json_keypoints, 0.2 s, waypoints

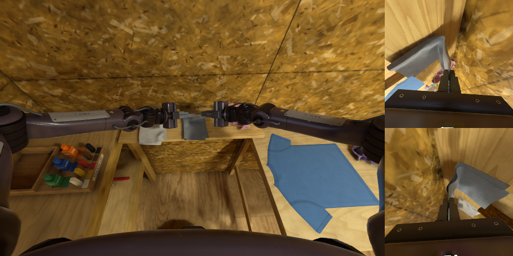R 638 -58 1105, 49 71 -51, -69 -4 -72, 3. L 638 34 1101, 54 -68 -50, 70 3 71, 2. Base. Head 0 52. Camera 134 0 1636, 62 0 -79, 0 -100 0
{"right": {"points": [578.8, -143.1, 1165.6, 645.6, -57.5, 1113.1, 630.0, -58.3, 1096.8]}, "left": {"points": [573.1, 116.2, 1160.6, 645.3, 34.7, 1109.1, 629.8, 34.0, 1093.2]}, "base": [0.0, 0.0, 0.000], "head": [0.000, 0.900]}

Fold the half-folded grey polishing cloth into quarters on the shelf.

{"right": {"points": [576.1, -143.2, 1163.7, 644.0, -57.5, 1112.4, 626.3, -58.5, 1093.8]}, "left": {"points": [570.0, 116.0, 1159.2, 641.8, 34.4, 1107.4, 627.9, 33.8, 1093.0]}, "base": [-0.2, -0.2, 0.000], "head": [-0.001, 0.900]}
